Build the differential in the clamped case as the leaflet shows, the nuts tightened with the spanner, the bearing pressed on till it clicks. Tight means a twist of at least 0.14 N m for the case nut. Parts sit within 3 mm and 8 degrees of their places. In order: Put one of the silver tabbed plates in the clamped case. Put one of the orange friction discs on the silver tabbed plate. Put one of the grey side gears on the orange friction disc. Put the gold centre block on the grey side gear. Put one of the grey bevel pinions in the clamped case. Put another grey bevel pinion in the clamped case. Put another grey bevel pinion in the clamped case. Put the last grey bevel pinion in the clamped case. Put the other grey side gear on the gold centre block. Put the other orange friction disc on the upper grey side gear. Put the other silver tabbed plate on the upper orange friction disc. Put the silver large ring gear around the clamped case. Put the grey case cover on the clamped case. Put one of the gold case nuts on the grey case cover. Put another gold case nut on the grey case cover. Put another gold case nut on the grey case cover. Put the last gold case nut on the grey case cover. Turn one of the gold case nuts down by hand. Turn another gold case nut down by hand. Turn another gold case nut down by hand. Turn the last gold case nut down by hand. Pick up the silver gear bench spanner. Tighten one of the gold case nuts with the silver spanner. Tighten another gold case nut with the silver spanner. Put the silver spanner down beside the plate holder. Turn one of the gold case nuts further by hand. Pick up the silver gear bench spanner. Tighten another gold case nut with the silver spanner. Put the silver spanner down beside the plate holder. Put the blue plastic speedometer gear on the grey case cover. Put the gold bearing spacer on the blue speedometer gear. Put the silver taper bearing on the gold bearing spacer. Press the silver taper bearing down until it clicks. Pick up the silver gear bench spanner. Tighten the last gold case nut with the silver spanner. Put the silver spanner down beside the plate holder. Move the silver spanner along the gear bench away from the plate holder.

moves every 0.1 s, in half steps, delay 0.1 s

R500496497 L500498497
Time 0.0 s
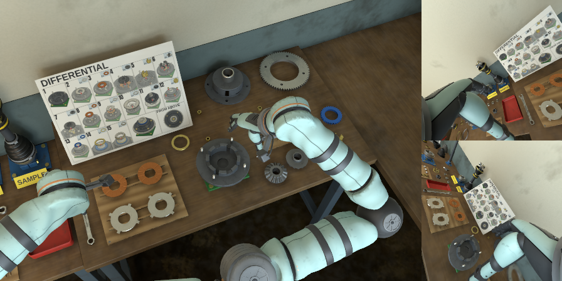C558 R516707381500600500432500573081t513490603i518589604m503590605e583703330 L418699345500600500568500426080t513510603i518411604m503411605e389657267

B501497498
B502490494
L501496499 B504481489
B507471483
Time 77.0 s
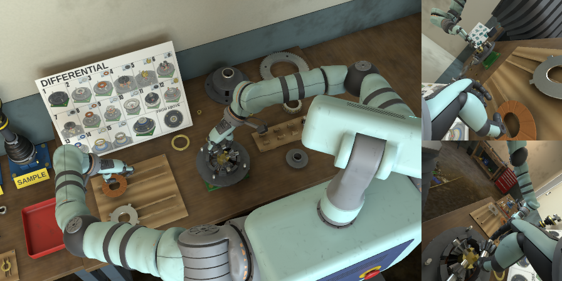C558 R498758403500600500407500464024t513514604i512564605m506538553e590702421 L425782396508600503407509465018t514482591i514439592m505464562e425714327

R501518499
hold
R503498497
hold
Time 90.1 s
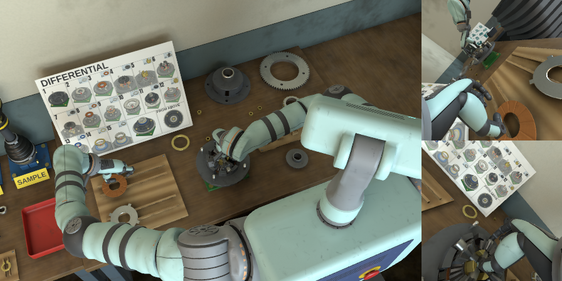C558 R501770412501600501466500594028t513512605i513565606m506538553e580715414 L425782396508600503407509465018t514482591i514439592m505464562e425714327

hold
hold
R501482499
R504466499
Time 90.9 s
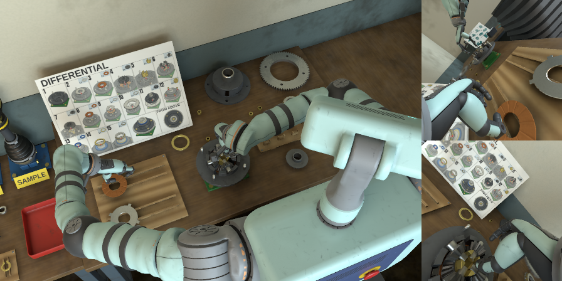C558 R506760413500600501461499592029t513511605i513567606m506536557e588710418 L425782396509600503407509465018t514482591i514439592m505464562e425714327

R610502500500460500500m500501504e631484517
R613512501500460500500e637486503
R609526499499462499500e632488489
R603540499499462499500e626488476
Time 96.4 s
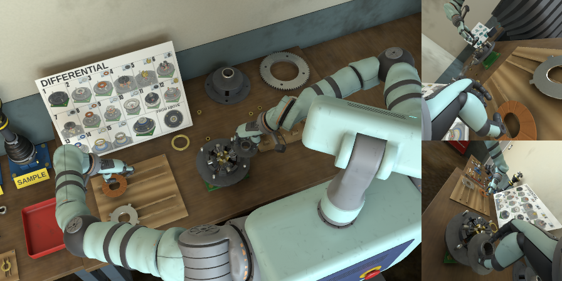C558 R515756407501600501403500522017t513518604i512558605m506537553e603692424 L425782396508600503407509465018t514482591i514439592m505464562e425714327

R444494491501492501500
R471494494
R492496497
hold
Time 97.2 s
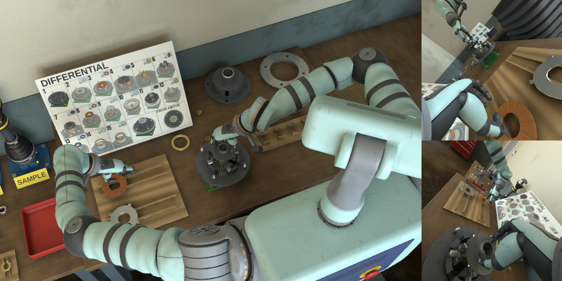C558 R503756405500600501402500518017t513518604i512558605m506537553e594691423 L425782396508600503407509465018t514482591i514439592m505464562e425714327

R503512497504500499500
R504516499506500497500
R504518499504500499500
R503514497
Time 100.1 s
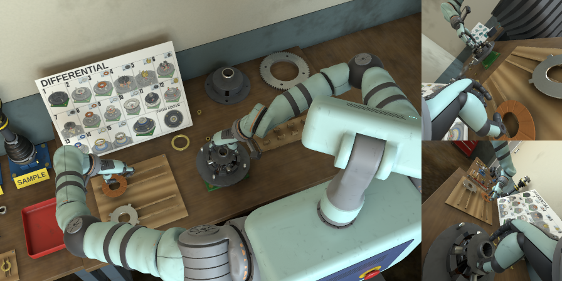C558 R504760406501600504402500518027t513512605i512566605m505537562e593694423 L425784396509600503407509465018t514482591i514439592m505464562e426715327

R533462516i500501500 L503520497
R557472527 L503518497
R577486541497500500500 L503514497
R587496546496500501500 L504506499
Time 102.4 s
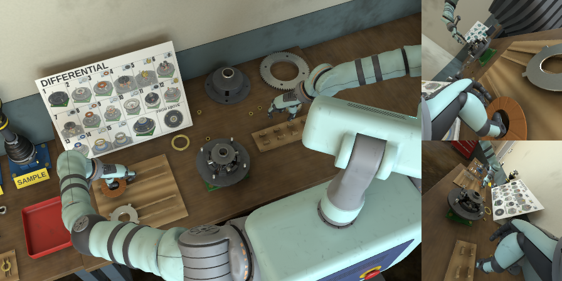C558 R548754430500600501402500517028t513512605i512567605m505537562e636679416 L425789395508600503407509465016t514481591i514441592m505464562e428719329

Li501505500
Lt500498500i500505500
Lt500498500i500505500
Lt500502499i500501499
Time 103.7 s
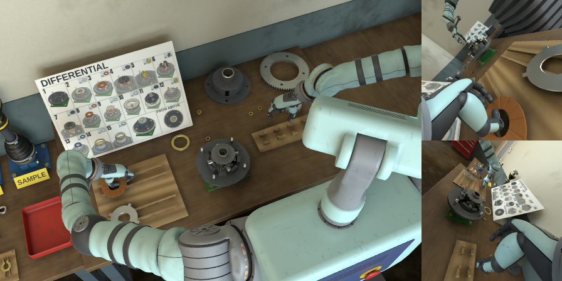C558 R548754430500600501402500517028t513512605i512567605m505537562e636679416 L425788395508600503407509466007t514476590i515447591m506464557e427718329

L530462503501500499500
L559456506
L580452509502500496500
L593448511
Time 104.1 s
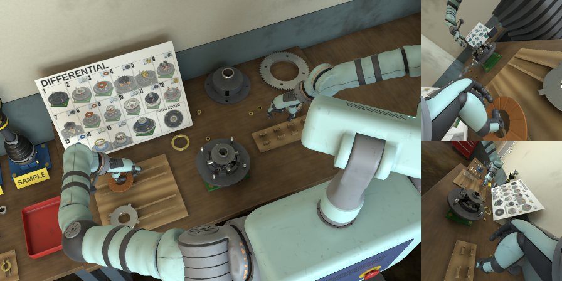C558 R548754430500600501402500517028t513512605i512567605m505537562e636679416 L436780397510599503407510466007t514476590i515448591m506464557e424714323

L598446514502500496500e492480497
L601446514502500493500e494480505
L600446513
L598446514502500496500
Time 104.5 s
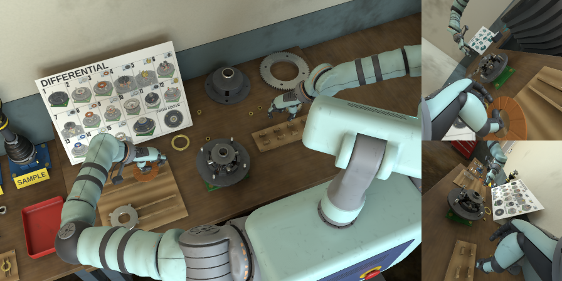C558 R548754430500600501402500517028t513512605i512567605m505537562e636679416 L458768400512599504407513465007t514476590i515448591m506464557e422710323

L598448514502500496500
L600446513502500493500
L600448513
L600452513500500494500
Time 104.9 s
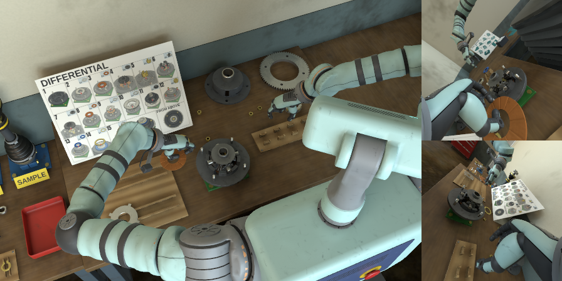C558 R548754430500600501402500517028t513512605i512567605m505537562e636678416 L479758404515599505408516465007t514476590i515448591m506464557e423708329

L603458516503500495500
L604466514503500495500
L604482514
L597498512502500496500e537512556
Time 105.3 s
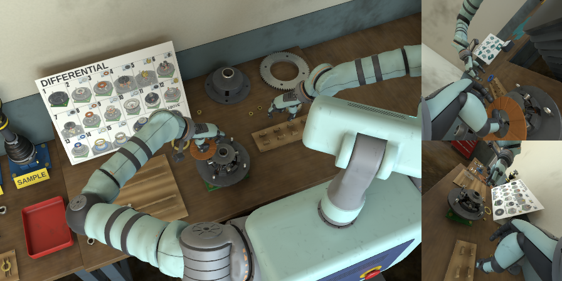C558 R548754430500600501402500517028t513512605i512567605m505537562e636678416 L502751407518598506408519466007t514476590i515448591m506464557e428709340

L563516508502500496500e528518534
L528526502
L509520498
L500504497
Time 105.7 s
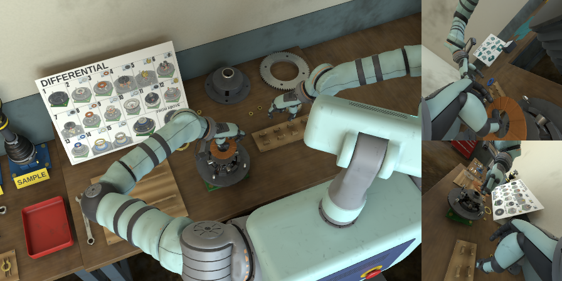C558 R548754430500600501402499517028t513512605i512567605m505537562e636678416 L511756409520598507408521466007t514476590i515448591m506464557e433712345

hold
hold
hold
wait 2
L497496497
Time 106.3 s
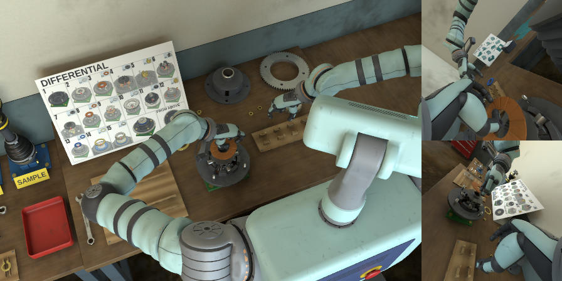C558 R548754430500600501402499518028t513512605i512567605m505537562e636678416 L511756409520598507408521466007t514476590i515448591m506464557e433712345

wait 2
L500498497
hold
L500498497501500499500
L497504497504500496500
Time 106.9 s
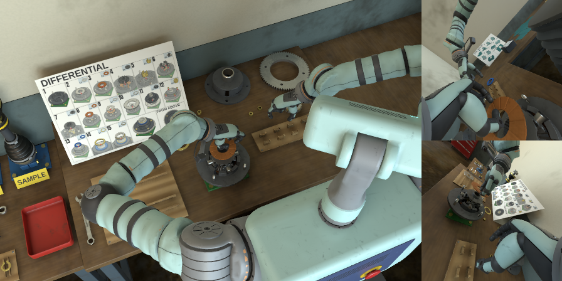C558 R548754430500600501402499517028t513512605i512567605m505537562e636678416 L511756409520598507409521466007t514476590i515448591m506464557e432712344

L496512496506500492500
L496516496508498491500
L497516497507498493500
L499512499
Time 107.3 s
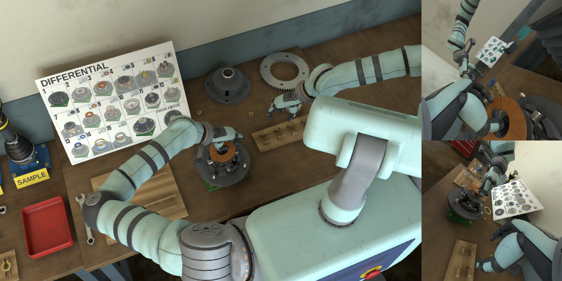C558 R548754430500600501402499517028t513512605i512567605m505537562e636678416 L510759408526596512410528466007t514476590i515448591m506464557e432718340

L501510499
L506506500
L508500500
hold
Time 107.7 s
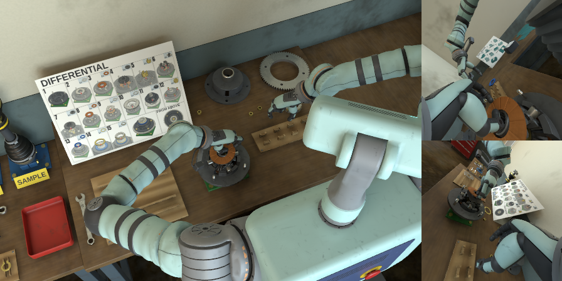C558 R548754430500600501402499518028t513512605i512567605m505537562e636678416 L511762409526596513410529466007t514476590i515448591m506464557e433719340

L501498499
hold
hold
Lt501499499i500503499m500499499
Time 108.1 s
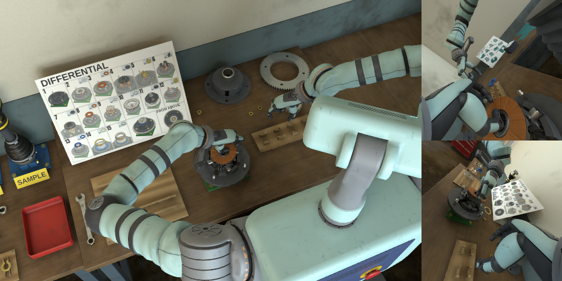C558 R548754430500600501402499517028t513512605i512567605m505537562e636678416 L511762409526596513410529466007t514476590i515448591m506464557e433719341

Lt500499500i500501500m500500499
Lt500501500i500499500m500501500
Li500498500m500501501
Lt500503500i500497500
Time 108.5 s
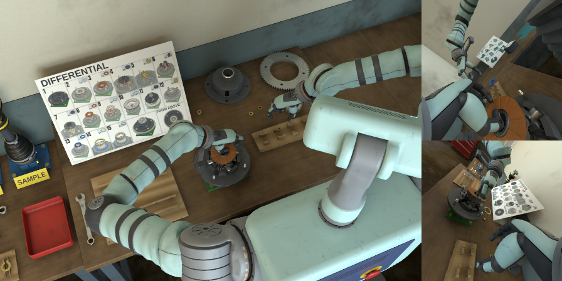C558 R548754430500600501402499517028t513512605i512567605m505537562e636678416 L511762409526596513410529466008t515476590i515447591m506464556e433719341

Lt500503500i500497500
Lt499507502i499494500m500500501
Lt498513501i498489500m500499503
Lt497518501i498488500m500499504
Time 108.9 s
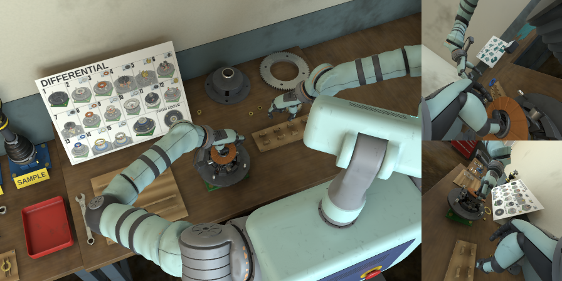C558 R548754430500600501402499517028t513512605i512567605m505537562e636678416 L511761409526596513410529466013t514479590i514442592m506464557e433719341

Lt497517499
Lt498514499m500500502
Lt500509498m500500502
Lt501504498
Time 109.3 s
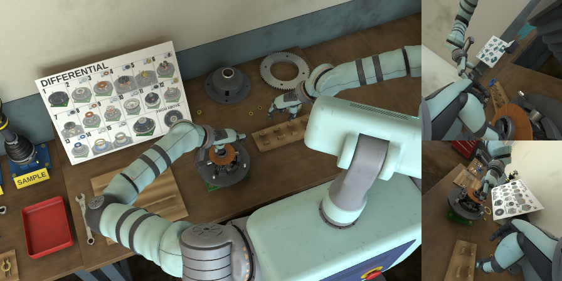C558 R548754430500600501402499518028t513512605i512567605m505537562e636678416 L511761409526596513410529466034t511494591i513432592m506464561e433718341

L499502499t501502498
L500502497t501501498
L501500499t501499498
L504500499t502499498
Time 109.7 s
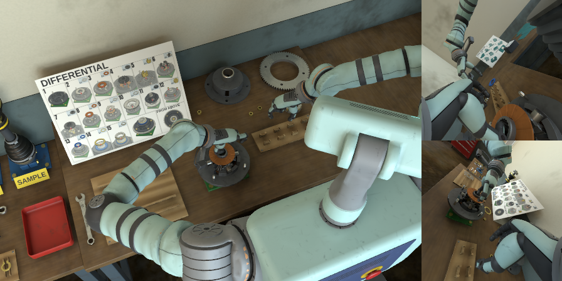C558 R548754430500600501402499517028t513512605i512567605m505537562e636678416 L512761409525596513410528466035t511495591i513431591m506463562e434718341

L506500500t502498498
L507498499
L507496499t501499498
hold
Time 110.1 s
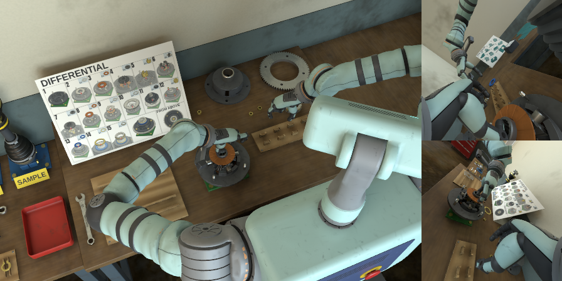C558 R548754430500600501402500517028t513512605i512567605m505537562e636678416 L512761409526596513410528466032t513492591i513431591m506463562e434719342

Lt500500498
Lt500500498
hold
hold
L504490499t502506504i500494506
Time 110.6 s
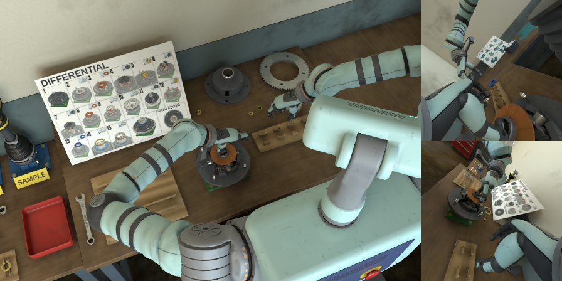C558 R548754430500600501402500517028t513512605i512567605m505537562e636678416 L513761409526596513410529466030t513490591i513431591m506463562e434719342

L506484500t503513510i500494508
L504486499t500512510i500493507
L501490499t498504505
L501494499t497498500
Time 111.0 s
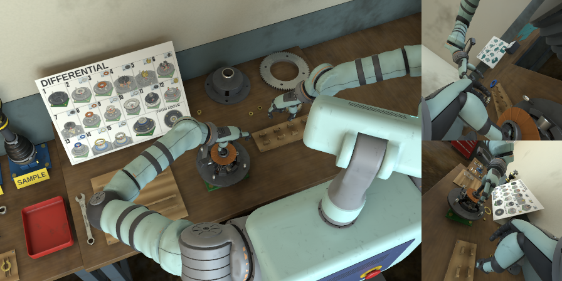C558 R548754430500600501402499517028t513512605i512567605m505537562e636678416 L514759410526596513410529466046t514502601i513423600m506463562e434718343

hold
hold
L496484496
L486472491
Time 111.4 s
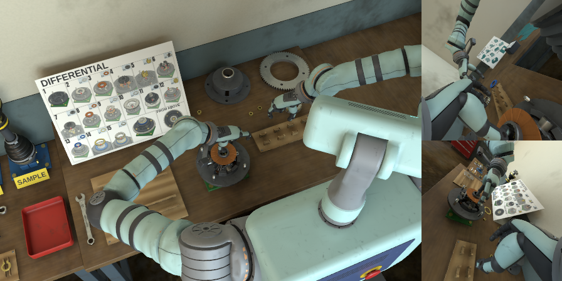C558 R548754430500600501402499517028t513512605i512567605m505537562e636678416 L513757410526596513410529466043t512499600i513423600m506463562e434717343

L460478477500500503500
L431492462497498505500
L415500453497496505500
L411504451497496505500
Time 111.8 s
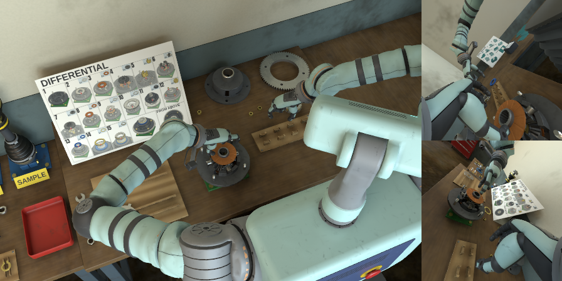C558 R548754430500600501402499517028t513512605i512567605m505537562e636678416 L500755403523597512410526464043t512499600i513423600m506463562e426712332

L411516451495496507500
L413528454495496507500
L415534456497496505500
L417536456497496505500
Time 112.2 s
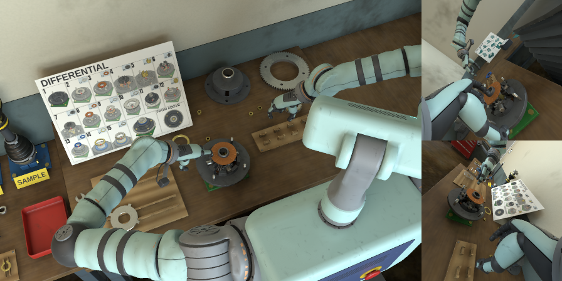C558 R548754430500600501402499517028t513512605i512567605m505537562e636678416 L480761393519598510410521461043t512499600i513423600m506463562e421709317

L417536456494496505500
L416534454495496507500
L416534454495496507500e494484457
L417536456495496507500e496486463
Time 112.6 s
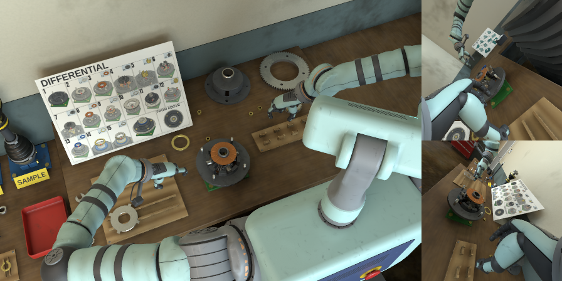C558 R548754430500600501402499517028t513512605i512567605m505537562e636678416 L462769383514599508411516457043t512499600i513423600m506463562e419706305

L417536456497496505500e499492466
L417534456497496505500
L420534456495498507500
L427530461495498507500
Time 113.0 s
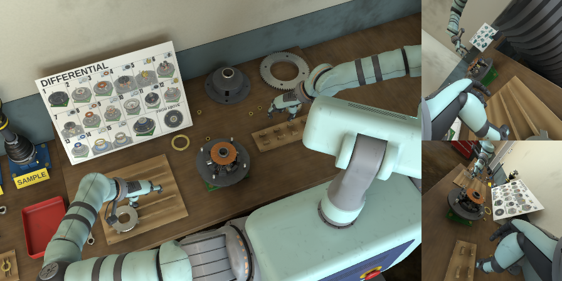C558 R548754430500600501402500517028t513512605i512567605m505537562e636678416 L443778373510599505412512455043t512499600i513423600m506463562e419705298

R501498499 L446522470497496505500
L466514480
L485504489
hold
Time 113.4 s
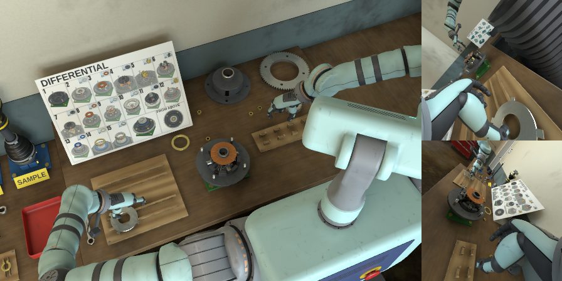C558 R548754430500600501402500517028t513512605i512567605m505537562e636679416 L434782369508600504412509453043t512499600i513423600m506463562e419705296

hold
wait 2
L501498499
Lt500498498i500503497
L501500499t500492492i500509491
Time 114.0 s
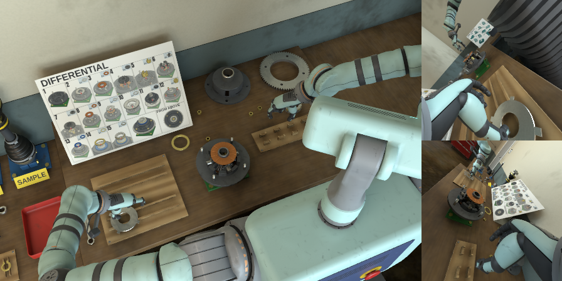C558 R548754430500600501402500517028t513512605i512567605m505537562e636679416 L434782369508600504412509453042t512498599i513424600m506463562e419705296

Lt501488492i501512492
L503502500t501489494i501510495
L503504500t501493497i500502498
L501504499t500496499i500504500
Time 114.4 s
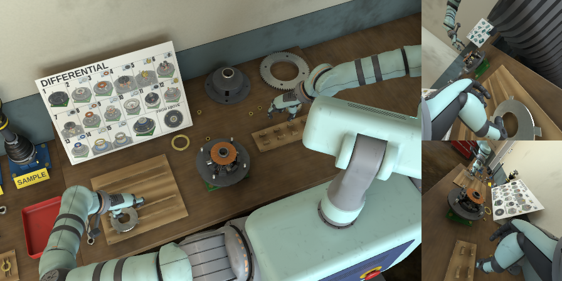C558 R548754430500600501402500517028t513512605i512567605m505537562e636679416 L434783369508600504412509453023t513486591i513436592m506463562e420706296

L501504499t500500499i500502499
L501504499t500498499i501504499m500500498
L501504499t500498500i500501500m499500500
L503504500t500500499i500502500
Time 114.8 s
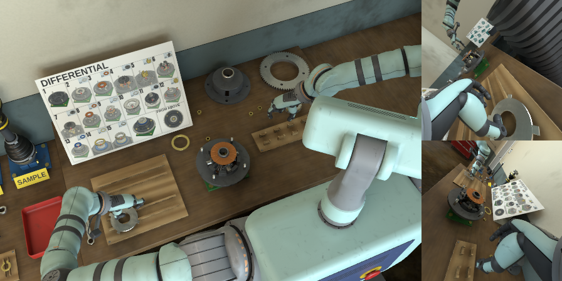C558 R548754430500600501402500517028t513512605i512567605m505537562e636679416 L434784369508600504412509453020t513484590i514439591m505463562e420707296

L503506500t501500500i500500501m500500501
L501506499i500502500
L503508497t500497500i500504499m500500498
L503512497t499500500i500499500m501500500
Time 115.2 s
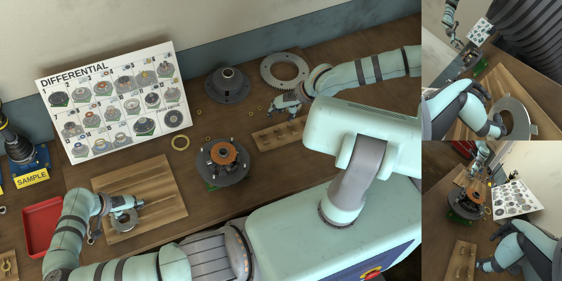C558 R548754430500600501402500517028t513512605i512567605m505537562e636679416 L435787369508600504412509453018t514483590i514441591m505463562e420709297

L501514499t500499500m500500501
L501510499m500500501
L501502499
hold
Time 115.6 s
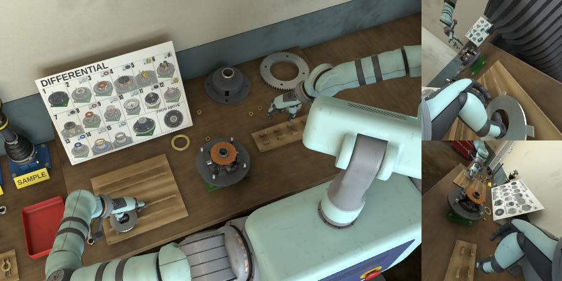C558 R548754430500600501402500517028t513512605i512567605m505537562e636679416 L435789369508600504412509453018t514482590i514439591m505463562e421711297

hold
hold
hold
L503496500
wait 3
Lt500495500i500505500
hold
Li500505500
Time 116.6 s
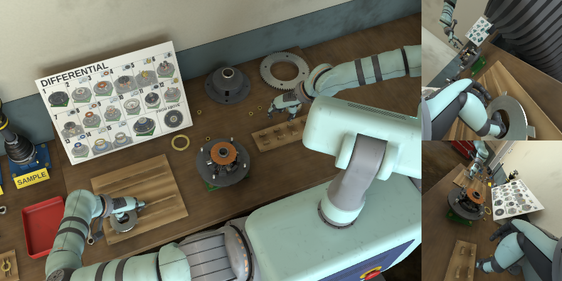C558 R548754430500600501402500517028t513512605i512567605m505537562e636679416 L435789369508600504412509453013t514479590i514442591m505463562e421711297

Li500505500
Li500505500
Lt500503500i500501500
Lt500500499i500502498m500500499
Lt501496499i501504498m500500497
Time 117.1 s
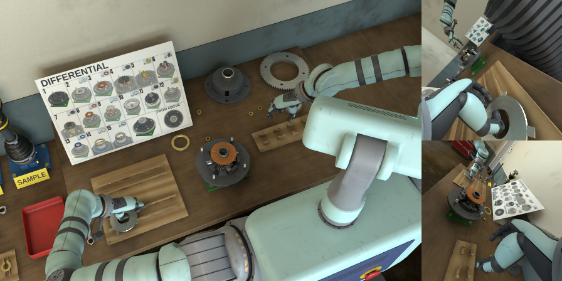C558 R548754430500600501402500517028t513512605i512567605m505537562e636679416 L435789369508600504412509453012t514479590i514445592m505463562e421711297

Li501504498
Li501505499m500500497
Lt500497499i500504499m500500497
hold
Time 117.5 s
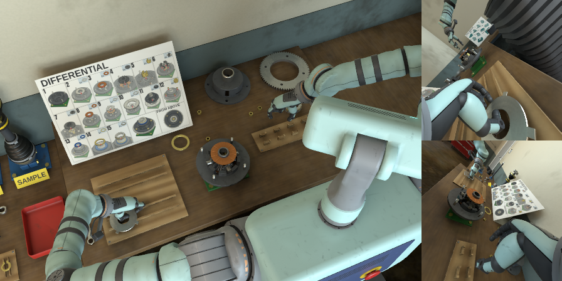C558 R548754430500600501402500517028t513512605i512567605m505537562e636679416 L435789369508600504412509453009t515477590i515447591m505463559e421711297

Lm500500498
L501492499
L503480500
L517468507
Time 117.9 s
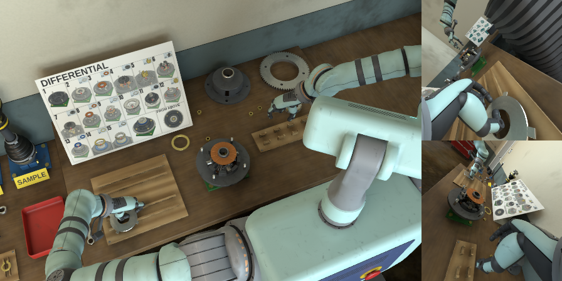C558 R548754430500600501402500517028t513512605i512567605m505537562e636679416 L435788369508600504412509453009t515477590i515447591m505463556e421710297

L540460518500502500500
L562452530501504499500e493480519
L579448540502504496500e494486527
L587448543502504496500e495492534
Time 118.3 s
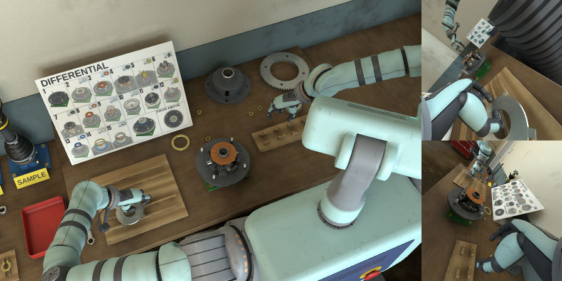C558 R548754430500600501402500517028t513512605i512567605m505537562e636678416 L445779374509600505411510455009t515477591i515447591m505463556e419705300

L588448542500504497500
L588444542502506496500
L587446543
L587446543502504496500
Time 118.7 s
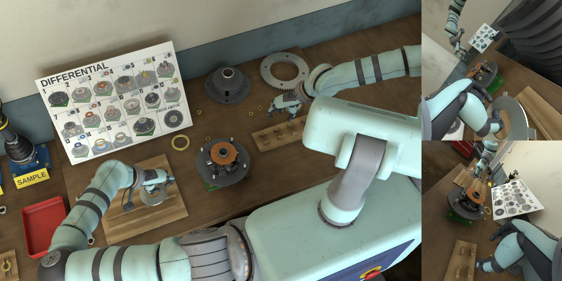C558 R548754430500600501402500518028t513512605i512567605m505537562e636679416 L464768384511599505410512458009t515477591i515447591m505463556e419705309

L590446543502506496500
L590448543502506496500
L587448543503504497500
L588454545503504497500
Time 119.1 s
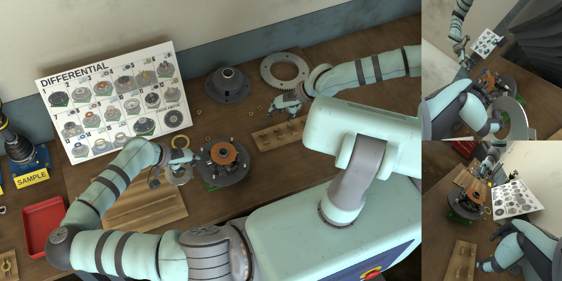C558 R548754430500600501402500517028t513512605i512567605m505537562e636679416 L483758394514599505409515461009t515477591i515447591m505463556e421706324

L592462546502504496500
L594476545502504496500
L591492545502504496500
L572508535503504497500
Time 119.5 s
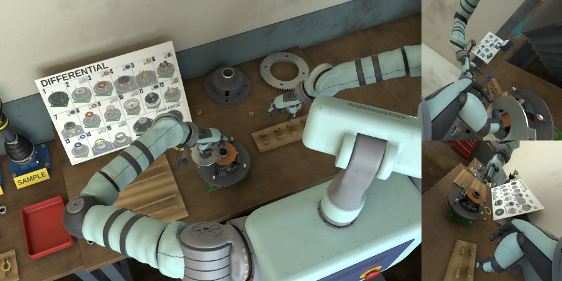C558 R548754430500600501402500517028t513512605i512567605m505537562e636679416 L503751405516599506408517465009t515477591i515447591m505463556e429709342

L539524516
L514524504501500499500
hold
hold
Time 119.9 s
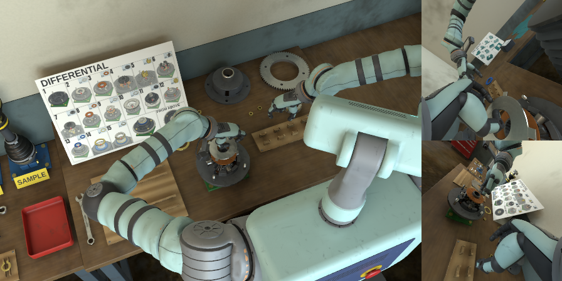C558 R548754430500600501402499517028t513512605i512567605m505537562e636679416 L511756409517598506408518466009t515477591i515447591m505463556e433713345

hold
hold
hold
hold
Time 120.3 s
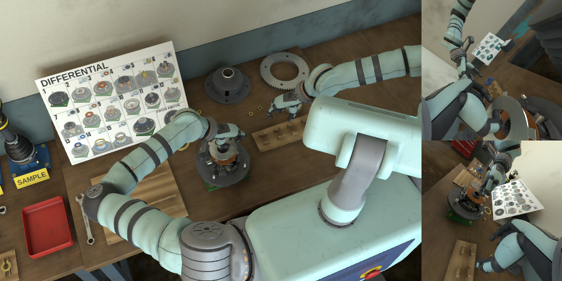C558 R548754430500600501402499518028t513512605i512567605m505537562e636679416 L511756409518598506408519466009t515477591i515447591m505463556e433713345

hold
L497498497
hold
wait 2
L500504497503498497500
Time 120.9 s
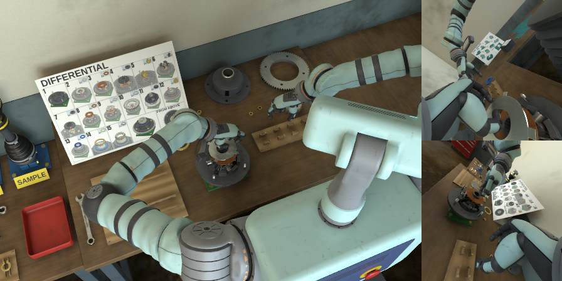C558 R548754430500600501402499517028t513512605i512567605m505537562e636679416 L510756409518598506408519466009t515477591i515447591m505463556e433713345

L499510499509496495500e498512486
L499512499509494495500
L499514499507496496500
L501512499
